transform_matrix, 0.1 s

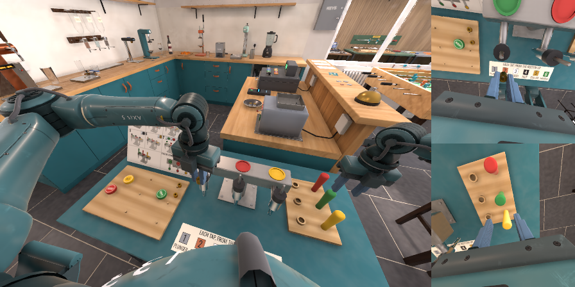R 441 -340 186, 0 0 -100, -10 -100 0, 46. L 350 111 250, -1 0 -100, -23 -97 0, 16. Base. Head 11 40. Camera 113 16 592, 75 15 -64, 19 -98 0
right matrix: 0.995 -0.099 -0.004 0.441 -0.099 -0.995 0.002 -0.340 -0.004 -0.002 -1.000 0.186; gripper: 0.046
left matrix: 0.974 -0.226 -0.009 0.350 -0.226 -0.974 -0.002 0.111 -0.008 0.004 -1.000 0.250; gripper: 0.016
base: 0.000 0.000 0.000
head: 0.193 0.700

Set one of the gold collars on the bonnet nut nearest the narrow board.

right matrix: 0.995 -0.099 -0.004 0.441 -0.099 -0.995 0.003 -0.340 -0.004 -0.003 -1.000 0.186
left matrix: 0.974 -0.226 -0.009 0.355 -0.226 -0.974 -0.002 0.060 -0.008 0.004 -1.000 0.264; gripper: 0.000
